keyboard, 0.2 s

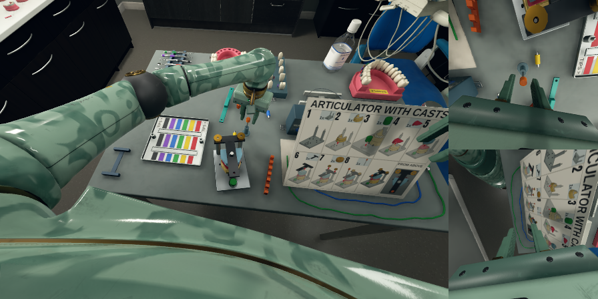R 386 286 171, 0 100 0, -1 0 100, 32. L 86 501 417, -2 100 0, -91 -1 42, 33. Base. Head 15 60. Camera 592, 0 87 50, 100 0 0

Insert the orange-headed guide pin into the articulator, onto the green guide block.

L> f1 s1 x24
